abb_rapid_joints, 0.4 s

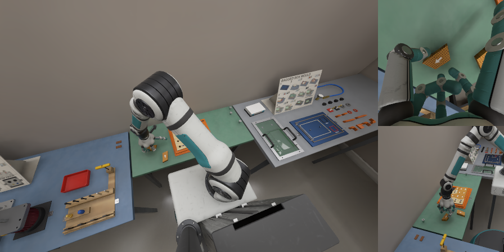R joints -39 42 109 0 29 -133, 445 311 51, 0 0 -100, -99 14 0, 47, tips 0 -45 147, 112 -37 129, 15 20 146, -14 20 147, 20 7 93. Torso joints 753. Base. Camera 10 168 867, 53 -17 -83, -30 -95 0
MoveAbsJ [-38.8,41.5,109.5,0.1,29.0,-133.2], vmax, fine, tool0;
g_MoveTo 46.8;
Set_thumb [0.0,-44.8,146.6];
Set_index [112.1,-36.5,129.3];
Set_middle [15.0,19.9,146.1];
Set_ring [-14.3,20.0,146.9];
Set_little [19.9,6.7,93.3];
Set_torso [753.0];
Set_base [0.0,0.0,0.0];

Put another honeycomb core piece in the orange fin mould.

MoveAbsJ [-39.1,42.5,109.0,0.2,28.6,-134.6], vmax, fine, tool0;
g_MoveTo 46.4;
Set_thumb [0.0,-44.9,146.6];
Set_index [111.5,-35.9,129.1];
Set_middle [15.7,19.8,146.2];
Set_ring [-14.5,20.1,146.5];
Set_little [20.0,6.7,93.2];
